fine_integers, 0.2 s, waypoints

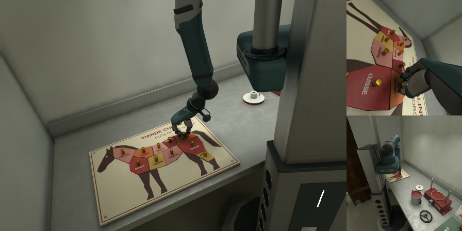R 139 408 34, 11 -2 -99, 6 100 -2, 5, tips 15 34 125, 24 54 125, 6 53 126. Base. Camera -584 330 637, 81 12 -57, 5 -99 -14
13925,40789,3381,957,30298,-313,466,1461,3377,12451,2413,5402,12539,591,5283,12565,0,0,0

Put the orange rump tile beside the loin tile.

14042,40821,3459,930,30321,-319,746,1460,3142,12450,2409,5587,12534,591,5484,12557,5,1,-1
